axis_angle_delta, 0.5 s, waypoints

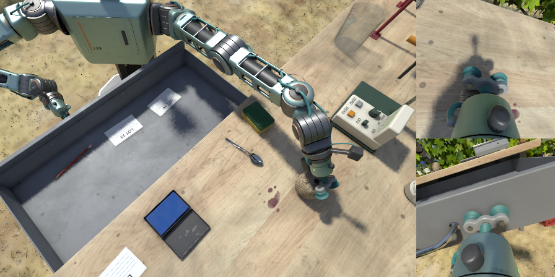R 461 -114 60, 77 63 -10, 64 -77 -1, 40. L 753 679 229, 63 40 -67, 59 -80 8, 40. Camera 910 326 848, -44 6 -89, 2 100 6

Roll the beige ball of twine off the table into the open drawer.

right position: 0.1 -2.2 1.1; rotation: -0.57 0.49 0.66 5.5
left position: -0.9 -0.2 -0.4; rotation: -0.72 -0.15 0.68 9.9
